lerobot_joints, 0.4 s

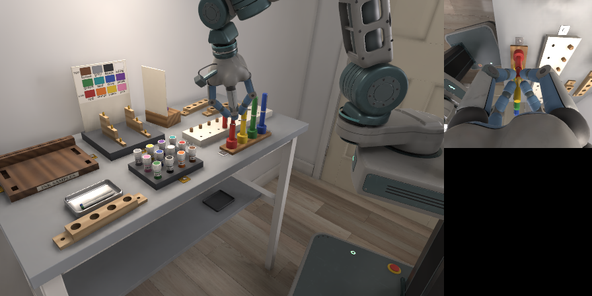R joints -41 11 14 105 32 69 58, 496 188 123, -6 -25 -97, 56 -81 18, 18, tips 0 -19 157, 18 0 158, 0 19 157, -19 0 157. Torso joints 499. Base. Camera 173 850 408, 41 -77 -48, -87 -49 4
{"j1.pos": -41.1, "j2.pos": 10.9, "j3.pos": 13.9, "j4.pos": 104.8, "j5.pos": 31.5, "j6.pos": 69.2, "j7.pos": 57.9, "grip.pos": 11, "thumb_x.pos": 0.0, "thumb_y.pos": -18.6, "thumb_z.pos": 157.4, "index_x.pos": 18.3, "index_y.pos": 0.0, "index_z.pos": 158.0, "middle_x.pos": 0.0, "middle_y.pos": 18.5, "middle_z.pos": 157.2, "ring_x.pos": -18.8, "ring_y.pos": 0.0, "ring_z.pos": 156.9, "t1.pos": 498.8, "forward.pos": 0.0, "left.pos": 0.0, "turn_left.pos": 0.0}

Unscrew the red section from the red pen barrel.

{"j1.pos": -49.4, "j2.pos": 22.6, "j3.pos": 16.2, "j4.pos": 101.8, "j5.pos": 33.2, "j6.pos": 69.0, "j7.pos": 103.7, "grip.pos": 11, "thumb_x.pos": 0.0, "thumb_y.pos": -18.1, "thumb_z.pos": 157.4, "index_x.pos": 17.6, "index_y.pos": 0.0, "index_z.pos": 157.8, "middle_x.pos": 0.0, "middle_y.pos": 18.6, "middle_z.pos": 157.2, "ring_x.pos": -19.0, "ring_y.pos": 0.0, "ring_z.pos": 156.9, "t1.pos": 498.8, "forward.pos": 0.1, "left.pos": 0.0, "turn_left.pos": 0.0}
